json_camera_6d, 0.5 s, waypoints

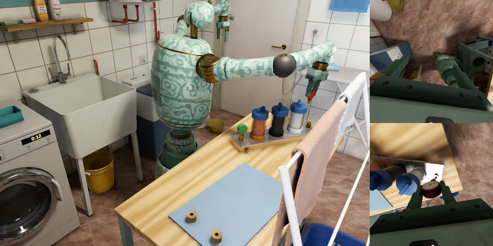R 610 -142 1282, -12 91 40, 80 -15 58, 42. L 269 -609 1909, 1 88 47, 36 44 -82, 110. Base. Camera 1539, -1 -88 -47
{"right": {"position": [0.610, -0.142, 1.282], "rotation": [-0.591, -0.384, 0.710, 0.798, -0.151, 0.583], "gripper": 0.042}, "left": {"position": [0.269, -0.609, 1.909], "rotation": [0.934, -0.178, 0.310, 0.358, 0.440, -0.824], "gripper": 0.110}, "base": [0.000, 0.000, 0.000]}

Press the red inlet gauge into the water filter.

{"right": {"position": [0.624, -0.095, 1.276], "rotation": [-0.332, -0.447, 0.830, 0.931, -0.013, 0.365], "gripper": 0.034}, "left": {"position": [0.269, -0.609, 1.909], "rotation": [0.934, -0.178, 0.310, 0.358, 0.440, -0.824], "gripper": 0.110}, "base": [0.000, 0.000, 0.000]}
